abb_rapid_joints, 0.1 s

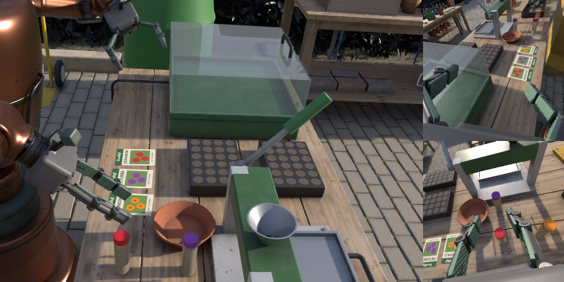R joints -33 76 52 111 -92 56 -2, 500 -558 195, 76 3 -65, 6 -100 2, 58. L joints 44 61 -18 127 -98 57 -25, 514 56 226, 45 -75 -49, -88 -26 -41, 138. Torso joints 312. Camera 578 -1214 797, 11 82 -56, 99 -8 9
T_ROB_R: MoveAbsJ [-32.7,75.7,51.8,111.0,-92.3,56.1,-2.0], vmax, fine, tool0;
T_ROB_R: g_MoveTo 58.4;
T_ROB_L: MoveAbsJ [43.9,61.5,-17.7,127.0,-97.6,56.7,-25.3], vmax, fine, tool0;
T_ROB_L: g_MoveTo 138.0;
Set_torso [311.8];

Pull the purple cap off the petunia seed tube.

T_ROB_R: MoveAbsJ [-25.5,82.5,39.6,101.6,-88.7,50.9,-4.9], vmax, fine, tool0;
T_ROB_L: MoveAbsJ [43.9,61.4,-17.7,126.9,-97.5,56.7,-25.4], vmax, fine, tool0;
